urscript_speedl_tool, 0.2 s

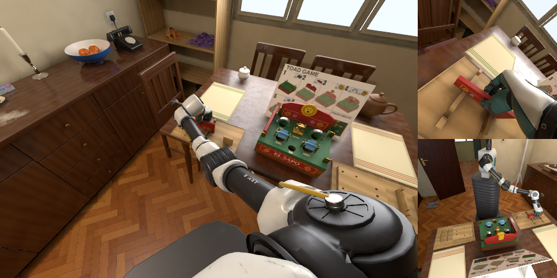R -33 627 646, 1 100 0, 33 0 94, 7, tips 16 33 125, 21 55 126, 4 54 125, -13 52 122, -28 51 109. Base. Head -30 48. Camera 684, 1 77 64, 100 -2 0

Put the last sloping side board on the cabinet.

speedl(in_tool([0.002, -0.003, -0.075, 0.00, 0.00, 0.00]), a=5)
rq_move(255)
set_thumb([0.000, 0.000, 0.000])
set_index([0.000, -0.003, -0.005])
set_middle([0.000, 0.000, 0.000])
set_ring([0.000, 0.006, 0.003])
set_little([0.000, 0.000, 0.000])
set_base([0.000, 0.000, 0.00])
set_head([0.00, 0.00])
